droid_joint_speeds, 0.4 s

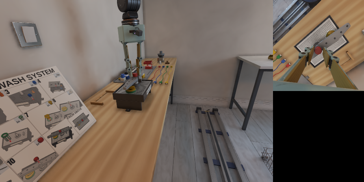R joints 31 32 100 0 48 -164, 677 -397 971, -1 0 -100, 74 68 0, 39. Torso joints 35. Base. Camera 426 307 1162, 31 -87 -39, -95 -30 -7

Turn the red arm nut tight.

[0.00, 0.00, 0.00, 0.00, 0.00, -0.04, 0.87, 0.000, 0.000, 0.000, 0.000]
